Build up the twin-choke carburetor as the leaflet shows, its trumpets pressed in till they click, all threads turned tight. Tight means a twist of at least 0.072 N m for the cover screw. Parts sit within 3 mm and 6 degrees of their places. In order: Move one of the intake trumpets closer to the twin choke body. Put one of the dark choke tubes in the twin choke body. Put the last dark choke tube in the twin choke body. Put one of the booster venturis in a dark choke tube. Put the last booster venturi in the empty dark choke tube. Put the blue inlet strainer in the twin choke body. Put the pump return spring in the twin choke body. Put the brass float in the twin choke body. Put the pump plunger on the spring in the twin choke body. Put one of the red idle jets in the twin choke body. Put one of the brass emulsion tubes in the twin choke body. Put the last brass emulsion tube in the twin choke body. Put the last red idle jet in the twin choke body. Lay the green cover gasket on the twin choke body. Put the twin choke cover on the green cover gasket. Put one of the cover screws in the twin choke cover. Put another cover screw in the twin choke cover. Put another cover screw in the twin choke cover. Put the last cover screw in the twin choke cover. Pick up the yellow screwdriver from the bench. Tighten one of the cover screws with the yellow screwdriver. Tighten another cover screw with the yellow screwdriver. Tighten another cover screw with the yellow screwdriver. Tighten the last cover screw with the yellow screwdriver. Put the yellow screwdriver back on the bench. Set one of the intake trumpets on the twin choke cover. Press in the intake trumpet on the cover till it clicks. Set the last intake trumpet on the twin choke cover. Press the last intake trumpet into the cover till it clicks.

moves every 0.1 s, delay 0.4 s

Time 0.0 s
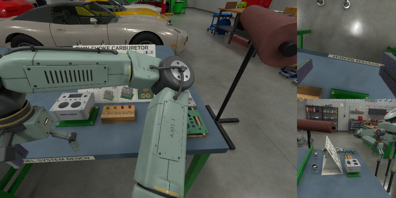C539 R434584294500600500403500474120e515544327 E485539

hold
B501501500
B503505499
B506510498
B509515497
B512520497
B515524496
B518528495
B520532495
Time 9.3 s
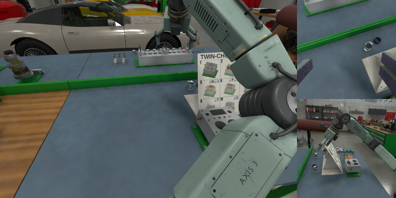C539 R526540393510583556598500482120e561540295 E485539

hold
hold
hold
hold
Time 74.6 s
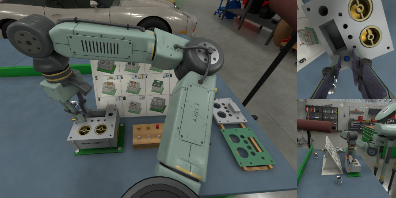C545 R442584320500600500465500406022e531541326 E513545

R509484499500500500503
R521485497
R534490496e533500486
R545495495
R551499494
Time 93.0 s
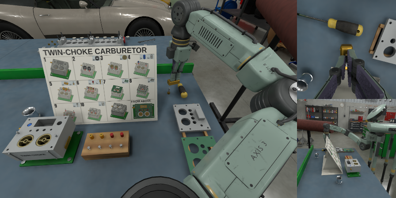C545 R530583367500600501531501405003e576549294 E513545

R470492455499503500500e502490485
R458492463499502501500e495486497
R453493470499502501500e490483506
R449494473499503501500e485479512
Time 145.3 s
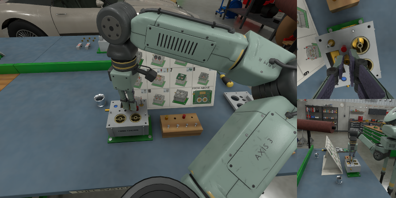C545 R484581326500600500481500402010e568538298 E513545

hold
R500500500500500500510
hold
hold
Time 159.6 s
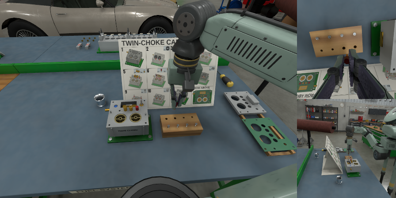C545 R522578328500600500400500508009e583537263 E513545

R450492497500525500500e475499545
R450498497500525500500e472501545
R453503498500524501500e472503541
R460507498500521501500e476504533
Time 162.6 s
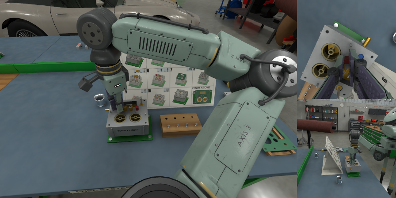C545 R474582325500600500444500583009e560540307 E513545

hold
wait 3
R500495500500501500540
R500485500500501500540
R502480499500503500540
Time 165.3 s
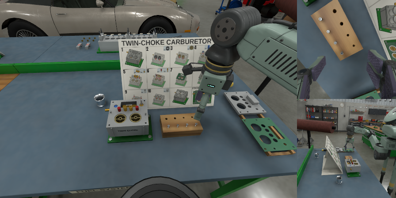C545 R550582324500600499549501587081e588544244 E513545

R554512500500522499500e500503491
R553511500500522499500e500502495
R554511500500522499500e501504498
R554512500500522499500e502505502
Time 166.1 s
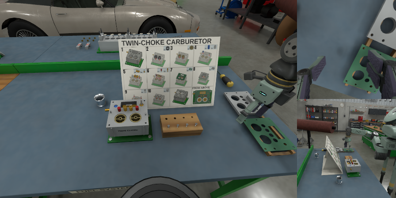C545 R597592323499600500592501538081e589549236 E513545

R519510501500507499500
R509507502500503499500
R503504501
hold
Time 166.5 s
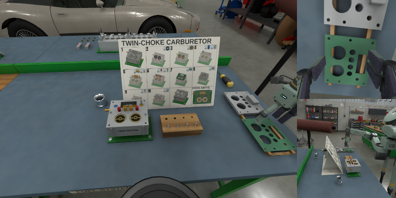C545 R616598323499600500599501512081e590552238 E513545

hold
hold
R501504500
R502508500
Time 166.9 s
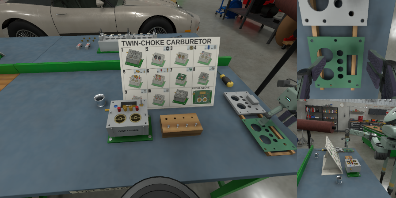C545 R619600323500600499600500507081e591553239 E513545

R502512500
R500513500
R499512500
R500509500
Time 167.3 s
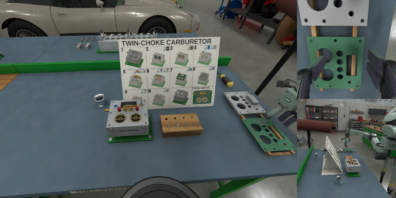C545 R620602323500600500600500508081e591554239 E513545

hold
hold
R500500500501500500488
hold
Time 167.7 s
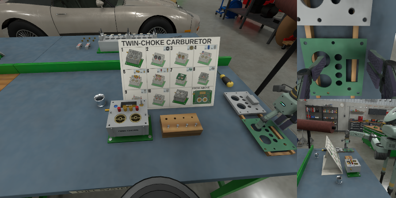C545 R620607323500600500600500508081e592556238 E513545

hold
hold
R500500500500500500496
hold
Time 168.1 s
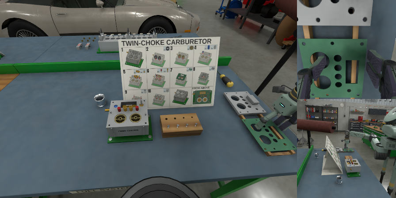C545 R620607323500600500600500508073e592557238 E513545

hold
hold
R500492500
R499485500500499500500
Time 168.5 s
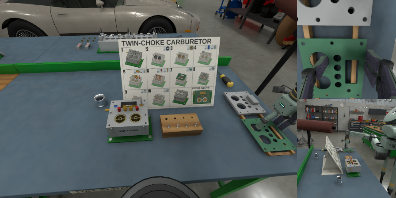C545 R620607323500600500600500508071e592557238 E513545

R494479500500496500500e497488502
R486476501499492500500e496485502
R472477501499489500500e496487498
R460481502500486500500e496489495
R452485502500485501500e496491494
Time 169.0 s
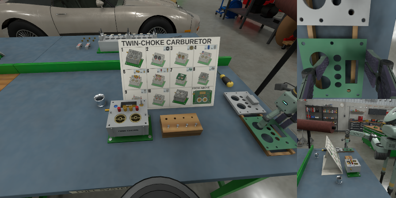C545 R619601323500600500599500510071e591554238 E513545

R448485503500484501500e497492497
R446486503500484501500e497492500
R446487503500484501500e497492503
R446487503499483501500e498493506
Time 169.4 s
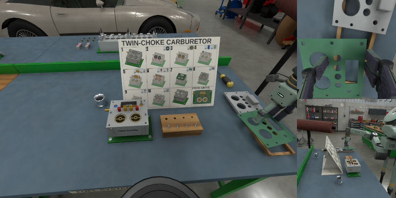C545 R604593324501600500596499529071e589548236 E513545

R447487503499483501500e498491509
R446487503500484501500
R447487503500484501500
R446486502500483501500
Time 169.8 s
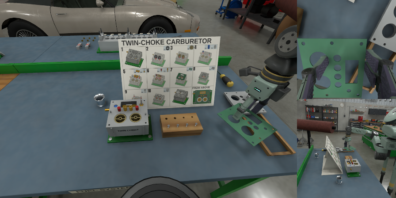C545 R581587325501600500586499551071e588545237 E513545

R446487503500484501500
R445487503500484501500
R447487503499484501500e493486527
R445488503499483501500e491485530
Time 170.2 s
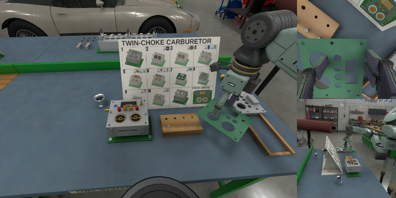C545 R558581326501600500571499571071e587541243 E513545

R445490504500483501500e490486532
R445492503500484501500
R445494503500484501500
R445497503500484501500
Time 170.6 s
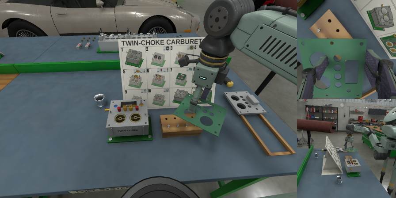C545 R538576327501600500554500584071e585537251 E513545

R444498503500483501500e483496545
R444499503500483500500e481502551
R446500503500484501500e477500547
R450500503500485501500e475503546
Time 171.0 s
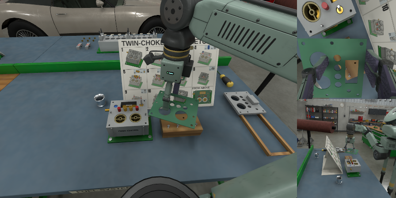C545 R511573328500600500530500595071e578530270 E513545

R457501503501487501500e476509544
R464504502501489501500e479507534
R470506502500491501500
R482508501500495500500
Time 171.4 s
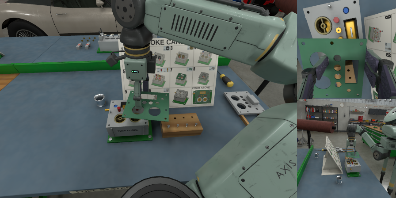C545 R488573329501600499506501600071e568530291 E513545

R491509501500498500500
R497506500
hold
hold
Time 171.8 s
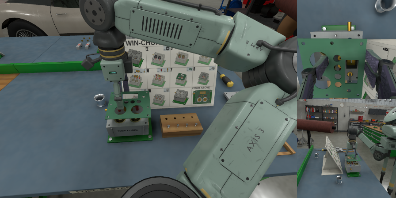C545 R476575329500600500493500600071e559531302 E513545

hold
R500500501
R500501501501499500500
R500504501
R500506500
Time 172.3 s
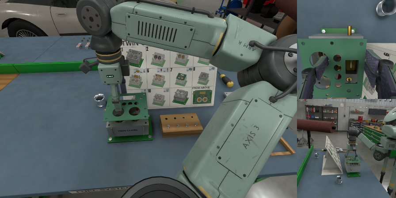C545 R475577329500600500492500600071e559532302 E513545

R500507500
R500506500
R500507500
R500507500
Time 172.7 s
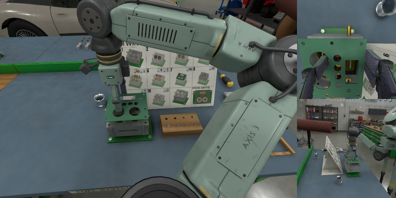C545 R475578330500600501492499600071e559532303 E513545

R500507500
R500507500
R500507500
R500506500
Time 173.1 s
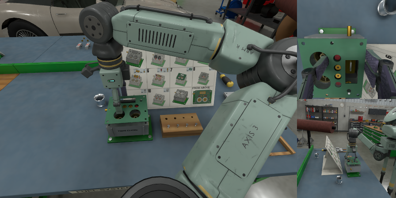C545 R475581330500600501492499600071e560533303 E513545

hold
hold
hold
R500500500500500501510
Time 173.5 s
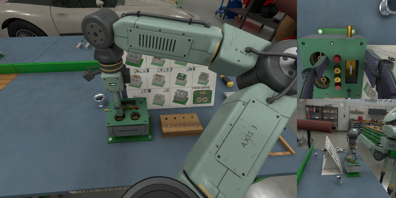C545 R475584330500600501492499600071e560534303 E513545

hold
R500500500500500500500
hold
hold
hold
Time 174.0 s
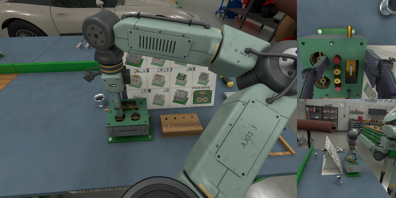C545 R475584330500600501492499600072e561535303 E513545

R500495500
R500485500
R502478500500499500460
R506477501500496500460
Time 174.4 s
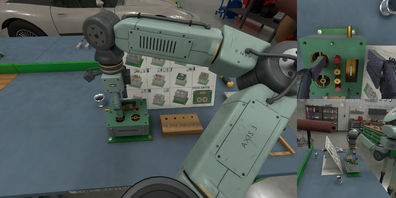C545 R475584330500600501492499600081e561535303 E513545

R516481503500491500460
R530487505500484500463
R542493508500477500500
R550498510500473499500e528528486
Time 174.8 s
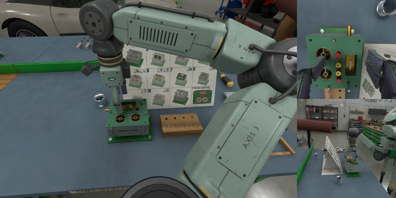C545 R476576330499600501489499599075e560533302 E513545

R553502510500471499500e528516474
R555503509500470499500e527507465
R555504509500471499500e523504464
R554506510500471499500e519502464
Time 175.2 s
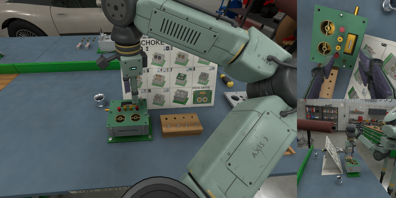C545 R492572333499600501460499592041e570542298 E513545

R553507510500471499500e515497463
R553508509500470499500e512498467
R554508509500470499500e510501471
R554509510500470499500e508501475
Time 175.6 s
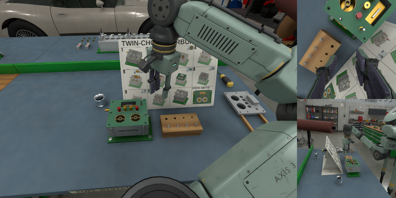C545 R512574337499600500428499570038e579545287 E513545

R552509510500471499500e507504480
R553509510501470499500e506505483
R553509510501476499500e504503487
R554509510500485499500e504505490
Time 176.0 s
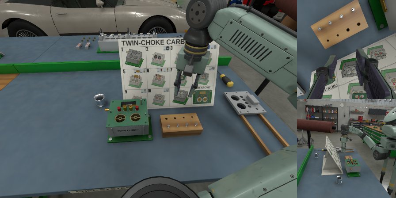C545 R536577341499600500406499533038e585545272 E513545

R552509509500493500500e504509495
R552510510e502502495
R552509510e499495497
R554508510e499498501
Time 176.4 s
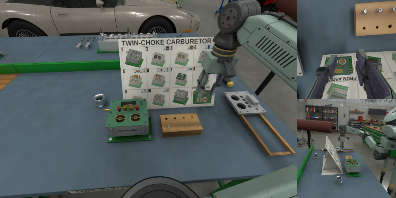C545 R559581345500600500400500496038e587547265 E513545

R553509510e500505506
R552509511e500507511
R552509511e499506514
R551509511
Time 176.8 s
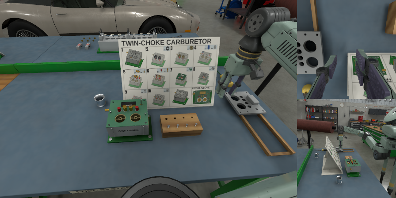C545 R584586350499600500400499492038e588549263 E513545

R545509510
R538509508
R528509507
R517509505
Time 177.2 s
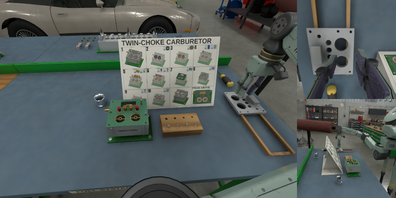C545 R604589353499600499400499492038e588551267 E513545

R508507504
R503504502
hold
hold
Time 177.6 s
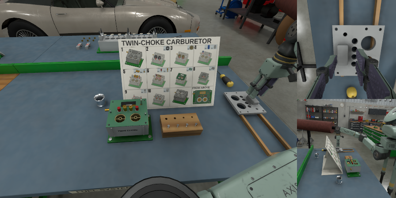C545 R619593356499600500400499492038e587554275 E513545

hold
R500503500
R500507500
R500511499
R500512500e502504496
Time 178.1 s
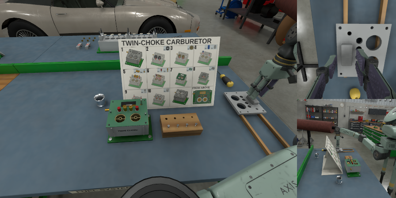C545 R621595357500600500400500492038e587555276 E513545

R500511500e501502495
R499508500
hold
R500501501
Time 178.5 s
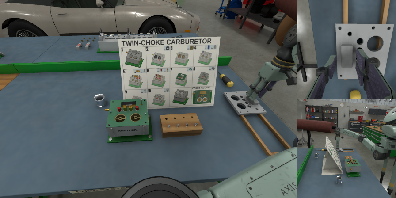C545 R621598356500600500400500492038e588557275 E513545

R500500500500500500481
hold
R500500500
hold
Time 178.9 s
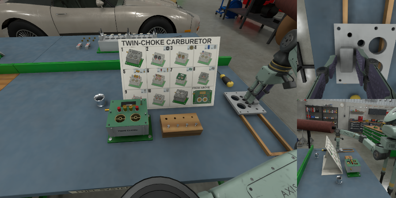C545 R621601357500600500400500492038e588558275 E513545

hold
hold
hold
R500500500500500500490
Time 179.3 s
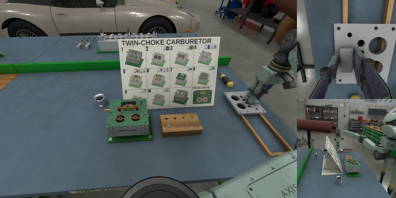C545 R621601357500600500400500492026e588558275 E513545

hold
hold
hold
hold
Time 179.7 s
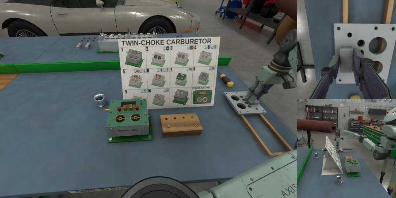C545 R621601357500600500400500492026e588558275 E513545

R500493500
R499485500500498500500
R494478497500493500500
R487475493500487500500
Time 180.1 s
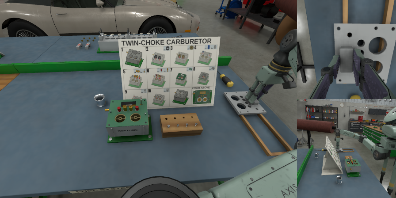C545 R621601357500600500400500492026e588558275 E513545

R476476487500481500500
R465480480500476501500e505491472
R458484476500474501500e505492466
R455486475500473501500e504494469
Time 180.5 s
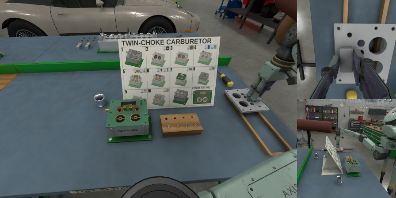C545 R618593355500600500402500482026e588554273 E513545

R452486477500471501500e503497475
R451487479499471501500e499490478
R450487484499472501500e495482483
R447487487499471501500e495485490
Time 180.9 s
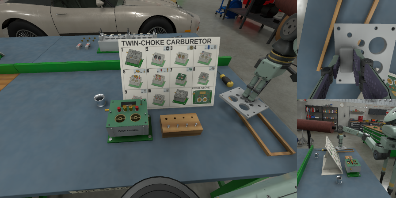C545 R604587347501600501412501452026e589552264 E513545

R446486492499471501500e497493500
R446487496499472501500e498496509
R446487498499472501500e498497514
R447487498499472501500e497496517
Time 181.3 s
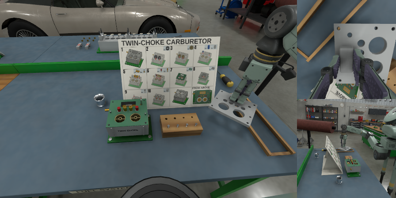C545 R580581339501600501444501417026e589546252 E513545

R445487498500471501500e496496520
R446487498500473501500e495495522
R446488497499483501500e492490523
R446489497499494501500e488484523
